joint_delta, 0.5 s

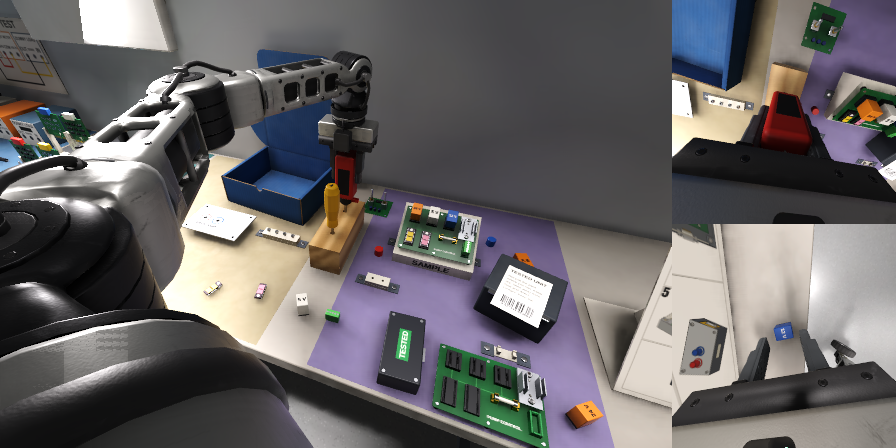R joints 54 32 -54 80 -134 96 84, 537 -238 893, 14 -15 -98, -75 -66 0, 43. L joints 86 59 -85 60 -93 90 29, 507 487 992, 0 1 -100, 47 -88 -1, 42. Torso joints 461. Base. Head 48 40. Camera 96 64 1344, 51 57 -64, 75 -67 0

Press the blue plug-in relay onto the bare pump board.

R481489487461482454494500 L499501501500503498499490 B500500500
